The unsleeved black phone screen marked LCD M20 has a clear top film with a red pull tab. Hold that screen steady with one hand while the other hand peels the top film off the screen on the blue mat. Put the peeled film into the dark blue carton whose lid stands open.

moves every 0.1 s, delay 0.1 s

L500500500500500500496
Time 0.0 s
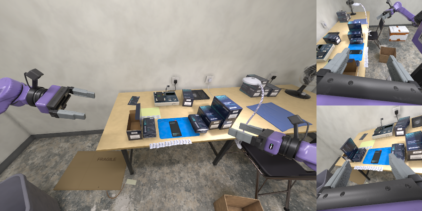C537 R579585326446531578584524549094e617609211 L432559332593533514506523403094e369551242

R496503505499501499500 L506500503500500497500
R491509512498502498500 L517501509499500492493
R484516521497503497500 L530503517499498486500
R479522528496504496500 L541505524498496481493
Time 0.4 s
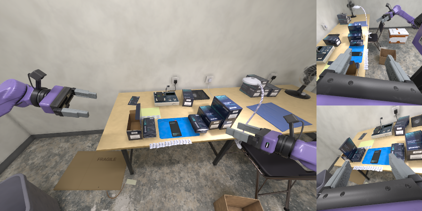C537 R577586329447532578585524547094e618608212 L435559334595529514507522403083e369551243

R476526532496505495500 L548507529497493479500
R474527534496506494500 L552510533496490479492
R473529533496506494500 L553514536495487481500
R474529533495506494500 L553518538494484485492
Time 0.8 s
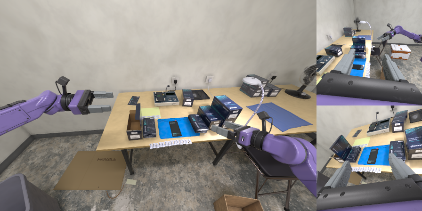C537 R569595339453539579589521541094e624601220 L451561343598507520519516403068e372552251

R474530533495506495500 L552523539492481490500
R475530533495506495497 L551527540492479496493
R475531532496506495500 L549531539491479502500
R476531532496506495500 L547535538491479508493
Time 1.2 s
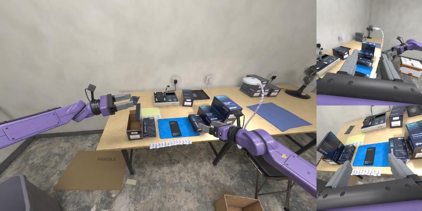C537 R561605350461547580592518534091e630590236 L469568356592499540540505408053e376553262

R476532532496506495500 L543537536491481512500
R477533532496506494500 L540539534492482515493
R477533531496505494500 L536539532492484517500
R476533531496505495500 L533540531491486518500
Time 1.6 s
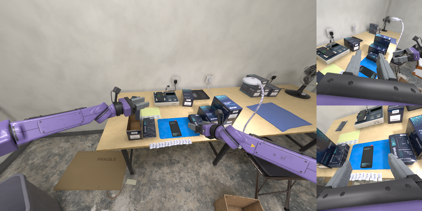C537 R552617362471553579595513527091e628573262 L485582370579518559559503419039e387554277

R481527524497504496500 L525532524493489515500
R488516515 L515519514496493510500
Le508500506
R498500500 Le500504502
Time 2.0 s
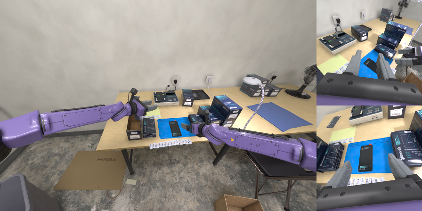C537 R547624368475556579597510523091e622567273 L491591376570531564566507425039e395551282

R499500500 L500500500499499501496e498508502
R494509508499502499500 L507512508496497505500e510505509
R487521518497503497500 L517527518493495511500e531497518
R481530526496504496500 L525541526489493515500
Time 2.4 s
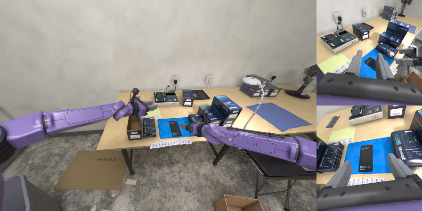C537 R546625370476557579597510522091e621566276 L493592377568535565567507426035e396553284

R478535529495505495500 L528549530486492517500
R477536529496505495500 L528552531484492515500
R476535528496505495500 L528555530483493512500
R477536527496505496500 L527557529482494507500
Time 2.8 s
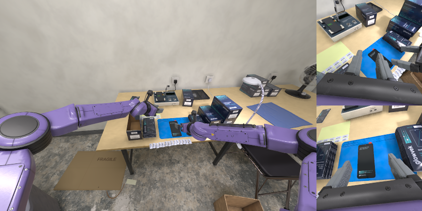C537 R538638381485563576599505516091e605565294 L503611388553559562572508431035e419555295

R477536527496505496500 L526558528482495503500
R481531524497504496500 L522551523484496499500
R485524518498503497500 L517541517488497496500
R491514511499502498500 L509525510
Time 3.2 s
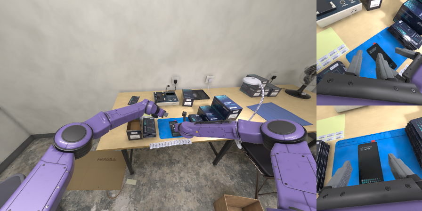C537 R532648388491566574599501511091e595568302 L510627396549570552575497434035e433569300

L504512505497498498500
hold
L500501501500499500500
hold
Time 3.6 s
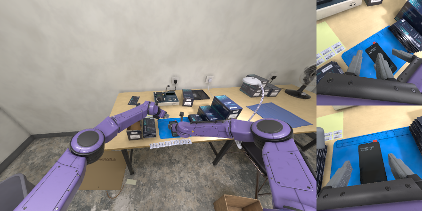C537 R530651390493567574599500510091e590570305 L512631398550571550576492435035e440577301

R500501500
hold
hold
R500501500
R500504500
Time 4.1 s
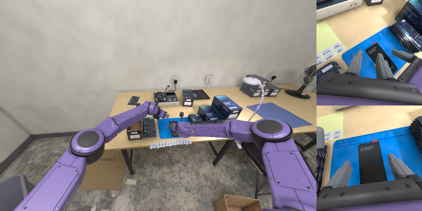C537 R530651390493567574599500510091e590570305 L512631398550571550576492435035e440577300

R500506500
R500507500
R500507500
R500507499
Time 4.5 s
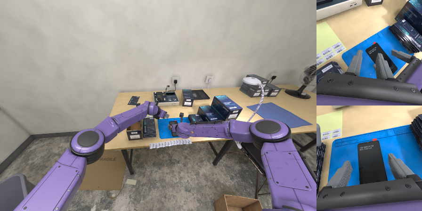C537 R530653390493567574600500510091e590571305 L512631398550571550576492435035e440577300

R500507499
R500506499
R500504500
R500503500
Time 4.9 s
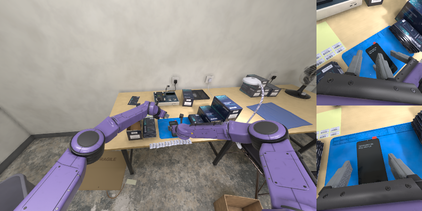C537 R530655390493567574599500510091e589572306 L512631398550571550576492435035e440577300

R500503500
R500503500
R500503500
R500503500
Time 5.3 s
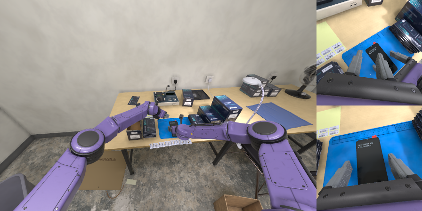C537 R530656390492567574599500510091e589573306 L512631398550571550576492435035e440577300

R500503500
R500503500
R500505500
R500500500
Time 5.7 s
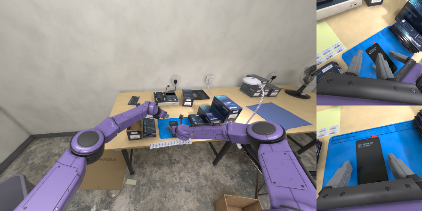C537 R530657390492566574599500510091e589574306 L512631398550571550576492435035e440577301

hold
hold
hold
hold
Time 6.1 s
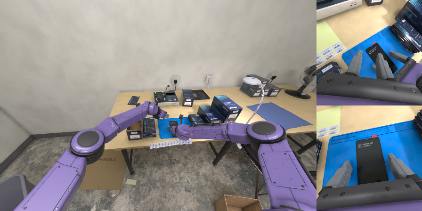C537 R530657390493567574599500510091e589573306 L512631398550571550576492435035e440577300

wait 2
R500501500
R500502500500500500494
hold
R500502500499500500494
hold
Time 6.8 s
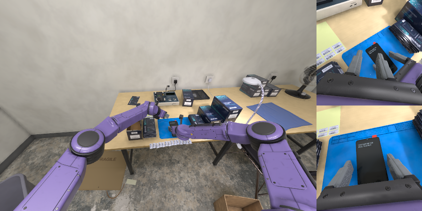C537 R530657390492566574599500510079e589574306 L512631398550571550576492435035e440577301

R500502500499500500494
hold
R500502500500500500494
hold
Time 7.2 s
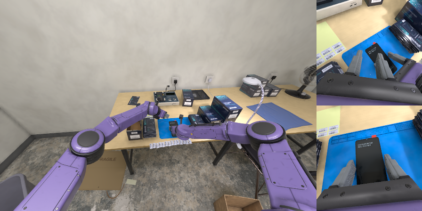C537 R530657391493567574599500510073e589573306 L512631398550571550576492435035e440577301

R500501499
R499494499503498500500
R497486497506495501494
R495480496509491502500 L500501500
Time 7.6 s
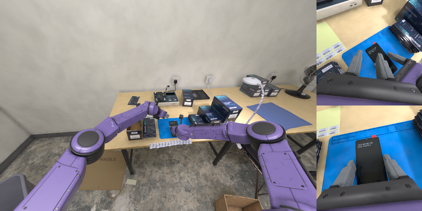C537 R530657390492566574599500510071e589573306 L512631398550571550576492435035e440577300

R493479494511487502500
R492482493511484502500
R492486492510482503500 L500501500
R492489492509481503500
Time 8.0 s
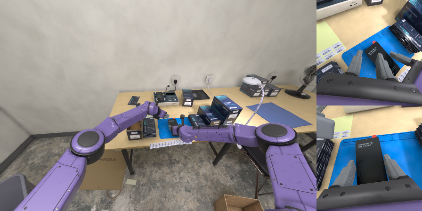C537 R528650389481557580597500523071e595573303 L512632398550571550576492435035e440577301

R492492492508481503500
R492493491506480503500 L500501500
R492495490505480503500
R492496490504480503500
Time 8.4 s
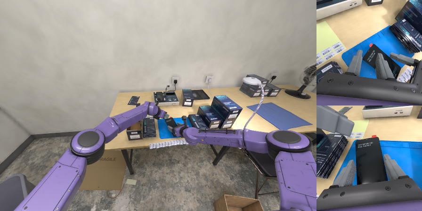C537 R525647386462549578590500544071e602577298 L512632398550571550576492435035e440578300

R492497489503480503500 L500501500
R493498489502479502500
R494498489502480502500 L499501500
R496499491501483501500
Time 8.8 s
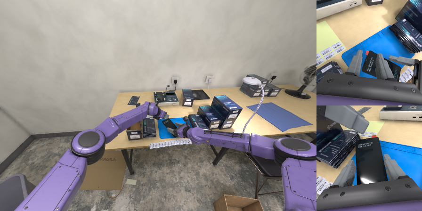C537 R522646382443545569577501564071e607581294 L512632398550571550576492435035e440578300

R497499493501487501500 L499501500
R498499496
R499500498500496500500
R499500499
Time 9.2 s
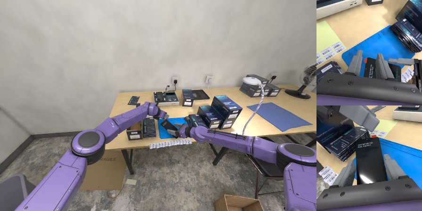C537 R521646380432543559566500576071e609585291 L511633398550571550576492435035e440578300

hold
hold
hold
L503506497500500500508
L506512494
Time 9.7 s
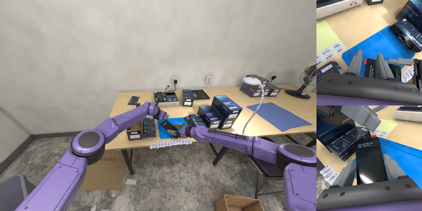C537 R521646380431544558565500576071e609585291 L511633398550571550576492435035e440578300

L507517493
L506517495
L504516496
L502515497
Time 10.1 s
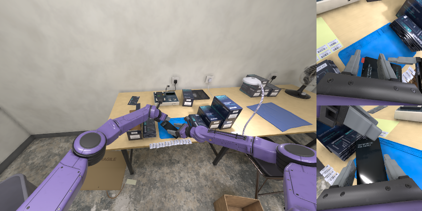C537 R521646380431544558565500576071e609585291 L513637396550571550576492435043e441580300

L501512498
L501508499
L502503499
L502500498
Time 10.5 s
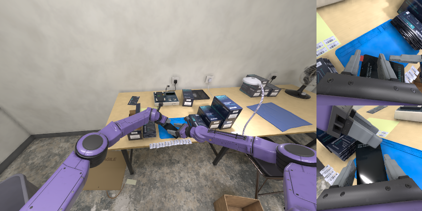C537 R521646380431544558565500576071e609585291 L514642396550571550576492435043e442582300

L502497498
L502495498
L502493498
L502493498
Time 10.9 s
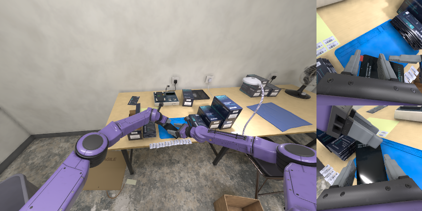C537 R521646380431544558565500576071e609585291 L515641395550571550576492435043e442582300

L502493498
L502494498
L502495498
L503496497
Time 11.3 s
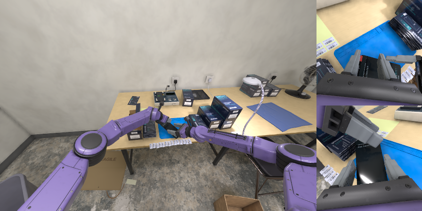C537 R521646380431544558565500576071e609585291 L515639395550571550576492435043e441580300

L504497497
L504498496
hold
hold
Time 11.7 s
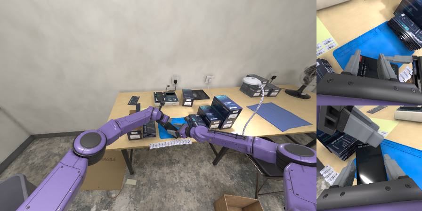C537 R521646380431544558565500576071e609585291 L517638394550571550576492435043e441579300

hold
hold
L498500502
L496500503500500500486
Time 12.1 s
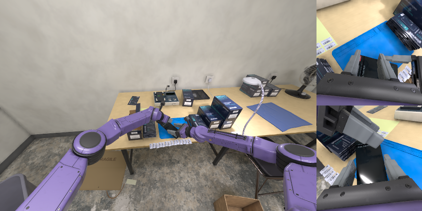C537 R521646380431544558565500576071e609585291 L517638393550571550576492435043e441578300

L495501504
L495501504500500500476
L494501504
L495501504
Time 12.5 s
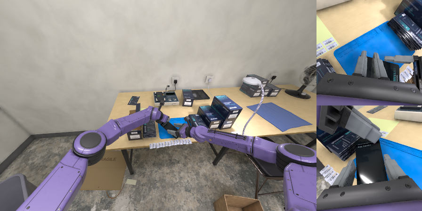C537 R521646380431544558565500576071e609585291 L516638394550571550576492435015e441579300

hold
hold
hold
L500500500500500500485
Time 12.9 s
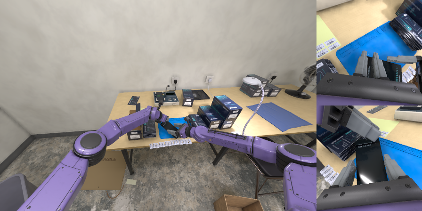C537 R521646380431544558565500576071e609585291 L514639395550571550576492435015e441580300

hold
hold
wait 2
L501498499
L502496498
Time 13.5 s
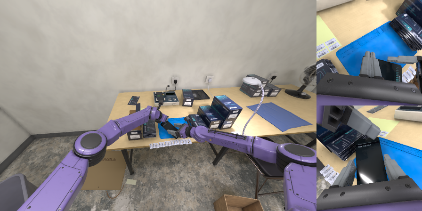C537 R521646379431544558564501576071e609585291 L514639396550571550576493435000e441580300

L504494496501500501500
L505493495502500502500
R498500501499500499500 L506495495502500503500
R498503501498500497494 L505497496
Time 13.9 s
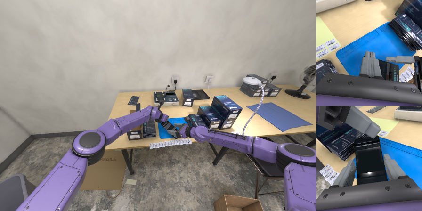C537 R521646380431544558565500576066e609585291 L515637395549571551576494435000e441578300

R497505501496500495500 L503500497
R498505501497500496494 L502501498
L502501499500500499500
R500502500499500500494 L502500499
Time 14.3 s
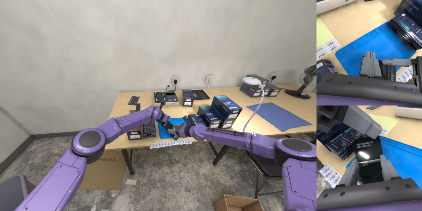C537 R521647380433548556564500576054e607580294 L516637394547571552576497435000e441577301

R500502500499500500500
R500501500499500500494
hold
R499501500500500500494
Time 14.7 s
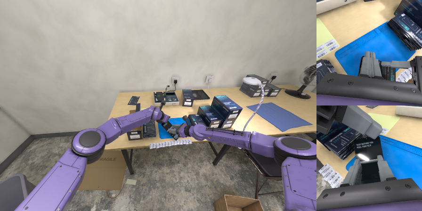C537 R520647380433549556564501576041e606580295 L517637394548571552576496435000e441577300

hold
R499501500500500500494
R500500500 L500500500500500500500
R500500500500500500494
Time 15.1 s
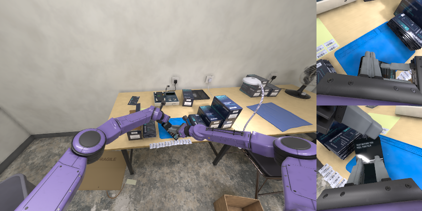C537 R520647380433549556564501576029e606580295 L517637394548571552576496435000e441577300

hold
R500499500500500500494
hold
R500499500500500500494
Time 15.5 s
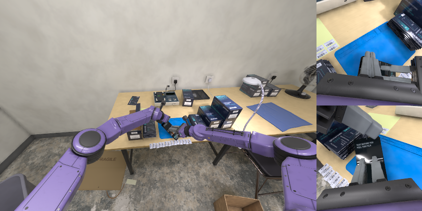C537 R520647380433549556565501576017e606580295 L517637394548571552576496435000e441577300

hold
R500500500500500500497
hold
R500500500500500500514
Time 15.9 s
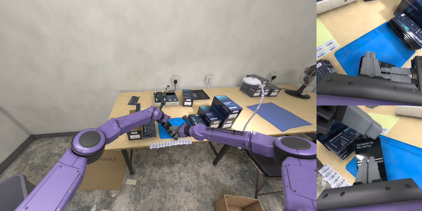C537 R520647380433549556564501576006e606579295 L517637394548571552576496435000e441577300

R499501500 L499501500
R498504501499500499511 L499503501499500499500
R497507501 L498507501498500498500
R497510502499500498512 L498510501498500497500
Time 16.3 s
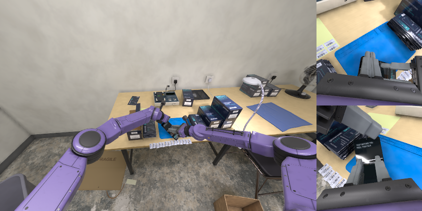C537 R520648380433549556564501576031e606580295 L516637394548571552576496435000e441577300

R496513503499500498500 L499512501498500497500
R497515503499500498514 L500513500498500497500
R498515503 L502512499497500497500
R499515502498501499532 L503510498497500497500
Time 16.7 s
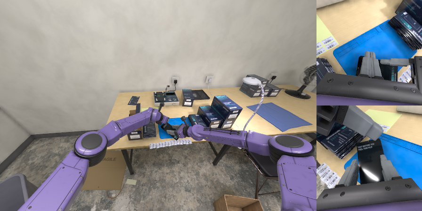C537 R519651381434551555564500576056e604580297 L516641394550570550576492436000e441581300

R501511499498501498500 L504509496498500497500
R504504496498501498500 L505509495498500497500
R511498489 L504508495
R519497483499500498500
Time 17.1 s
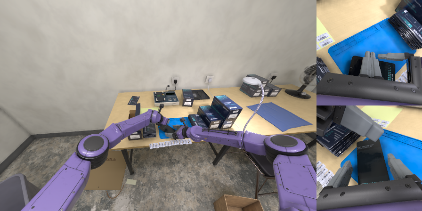C537 R519655381436553555565500576088e602581298 L517644393552570548576488436000e442584300

R524498479499500498500
R523500480
R517501485499500499500
hold
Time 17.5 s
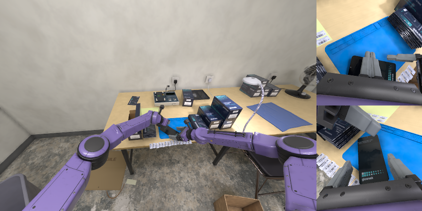C537 R526654375437555555565500576088e608577293 L518646393553570548576487436000e442585300

hold
hold
L500500500
hold
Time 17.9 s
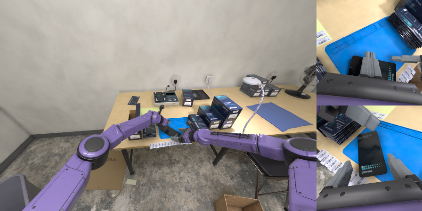C537 R528654373437556554565500576088e610577291 L518646393553570548576487436000e442585300

R500500500
R500503501 L500501500
R501506502500499500500 L500502500
R501508502 L500503500
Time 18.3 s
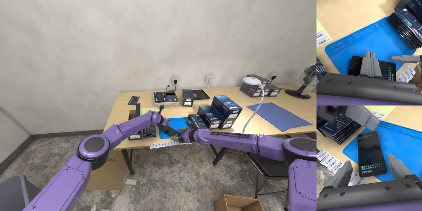C537 R528654373437556554565500576088e610577291 L518646393553570548576487436000e442585300

R501507502 L500503500
L500502500500499499500
hold
R499501500
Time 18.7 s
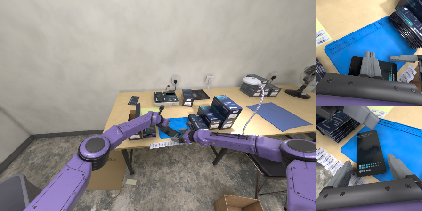C537 R529657374437556554564500576088e610579291 L518647393553570548576487436000e442586300

R499501500499500500494
hold
R500501500499500500494
hold
